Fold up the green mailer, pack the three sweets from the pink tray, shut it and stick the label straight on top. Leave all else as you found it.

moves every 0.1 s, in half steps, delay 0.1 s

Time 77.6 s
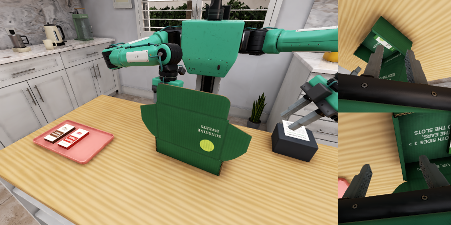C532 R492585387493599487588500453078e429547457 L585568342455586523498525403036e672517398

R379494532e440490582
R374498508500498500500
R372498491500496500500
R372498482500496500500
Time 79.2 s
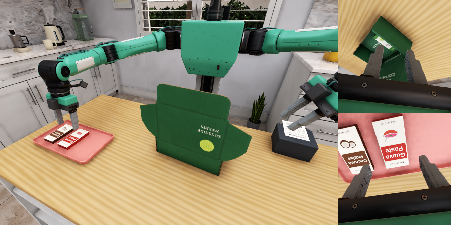C532 R395598378495599487591499459078e414547478 L585568342456587523499525403036e672517398

R503496501
hold
R502500499
hold
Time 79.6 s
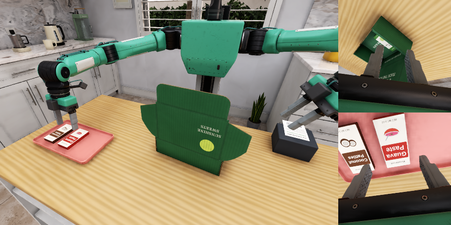C532 R395598378494599487591500459078e414547478 L585568342456587523498525403036e672517398

hold
R504498503
R503498501
R503498501
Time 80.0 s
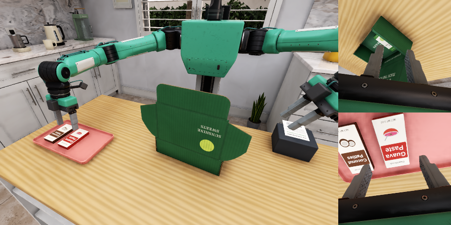C532 R395598378494599487591500459078e414547478 L585568342456587523498525403036e672517398

hold
hold
hold
R503538505500498500500e504508494
R505574509e505528497
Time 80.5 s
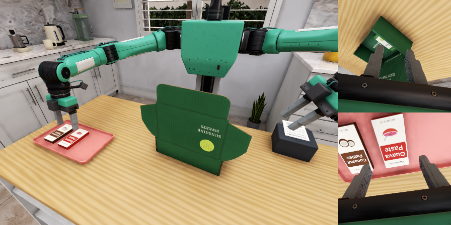C532 R395599378494599486591500459078e414548478 L585568342456587523498525403036e672517398

R502578508e508534498
R500554504
R501534502
R503520501
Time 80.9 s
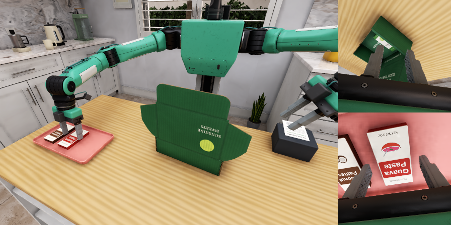C532 R395612379494599487591500459078e415552478 L585568342456587523499525403036e672517398

R501510502
hold
hold
R501496502500500500475
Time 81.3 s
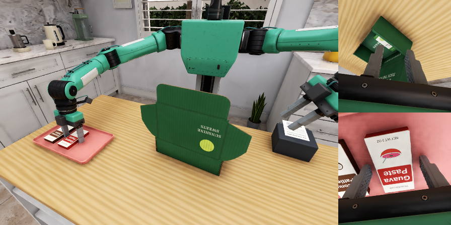C532 R395616379494599487591500459078e415554478 L585568342456587523498525403036e672517398

hold
hold
hold
R501494502
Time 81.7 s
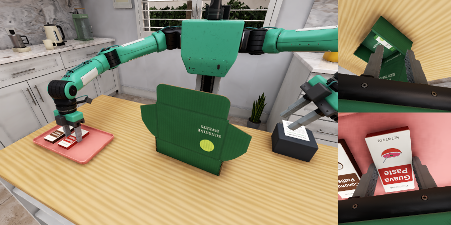C532 R395615379494599487591500459055e415554478 L585568342456587523498525403036e672517398

R501476502
R502452504
R502422504
R502410504
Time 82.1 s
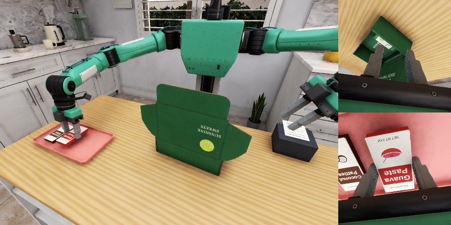C532 R395609379494599487591500459055e414552478 L585568342456587523498525403036e672517398

R501434502
R499474503
hold
hold
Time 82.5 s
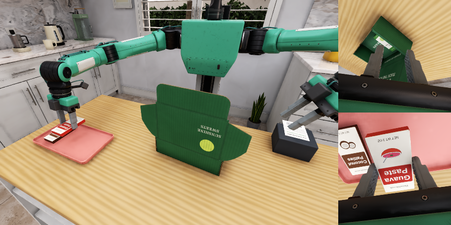C532 R395598379494599487591500459055e413547478 L585568342456587523498525403036e672517398

hold
hold
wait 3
R541460519e489482514
R582424534
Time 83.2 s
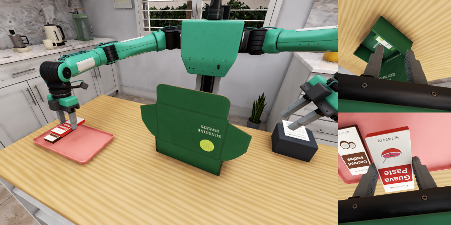C532 R396598379494599487591500459055e413547478 L585568342456587523499525403036e672517398

R609418539500502500500
R619442536
R629468529500502500500
R637486527500504500500e504504491
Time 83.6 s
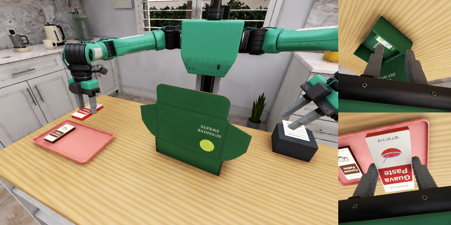C532 R419584387494599487591500458055e410543485 L585568343455586523498525403036e672517398

R641496527e510504479
R643498526502504499500e515504468
R645498525501504497500e521508458
R645498525e527510451
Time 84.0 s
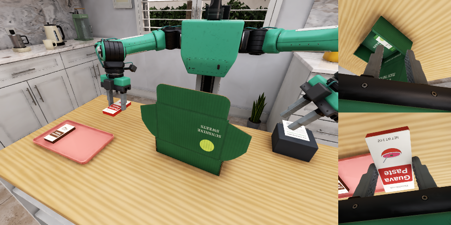C532 R448584392493599487590500456055e411544482 L585568342456587523498525403036e672517398

R641500518500504500500e535510440
R636504507e544512428
R629510480e559512414
R620516453e572514408
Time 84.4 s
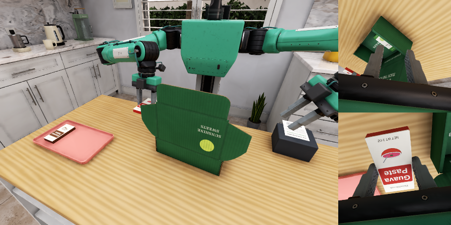C532 R480585392493599487589500454055e421546466 L585568342456587523498525403036e672517398

R613520431e587512402
R611524422e596512406
R610524417e603508412
R602522423
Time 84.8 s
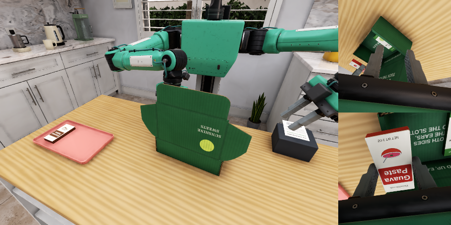C532 R504590376493599488589501454055e441548446 L585568342456587523498525403036e672517398

R563514452
R520502483
hold
R495496503
